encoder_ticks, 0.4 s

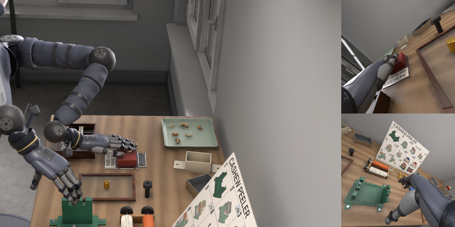R joints 63 70 -27 107 73 -96 25, 503 -404 215, 0 0 -100, 100 0 0, 96, tips 15 -12 123, 21 106 124, 4 106 125, -13 107 122, -28 104 102. L joints 94 7 -119 113 42 -109 140, 494 47 -15, 35 18 -92, -81 -44 -39, 29, tips 56 -104 74, 27 -143 97, 4 -153 102, -18 -145 97, -40 -123 85. Torso joints 556. Base. Camera 988 -1451 1121, -17 85 -51, 97 23 6
2762,2850,1744,3271,2882,959,2335,96,15,-12,123,21,106,124,4,106,125,-13,107,122,-28,104,102,3116,2123,698,3339,2531,808,3638,29,56,-104,74,27,-143,97,4,-153,102,-18,-145,97,-40,-123,85,556,0,0,2048

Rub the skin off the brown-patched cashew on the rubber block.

2766,2848,1744,3269,2882,955,2335,96,15,-12,123,21,106,124,4,106,125,-13,107,122,-28,104,102,3148,2133,736,3333,2592,806,3618,28,56,-104,75,26,-141,100,4,-153,102,-18,-145,97,-40,-123,85,554,0,0,2048
